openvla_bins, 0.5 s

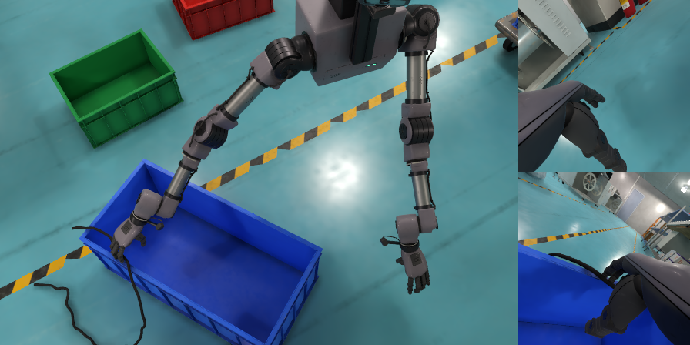R -455 281 1788, -5 63 77, -76 48 -44, 78, tips 15 2 124, 25 94 125, 5 95 125, -15 94 122, -38 93 108. L 522 367 1770, 6 51 86, -30 -81 50, 96, tips 15 12 123, 26 -105 124, 5 -106 125, -16 -106 122, -40 -102 103. Base. Camera 1956, -6 -51 -86

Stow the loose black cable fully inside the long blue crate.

130 127 128 128 128 128 155 128 134 128 128 123 129 128 122 128 129 122 128 129 122 129 128 128 128 128 128 128 255 128 128 128 128 128 128 128 128 128 128 128 128 128 128 128 128 128 128
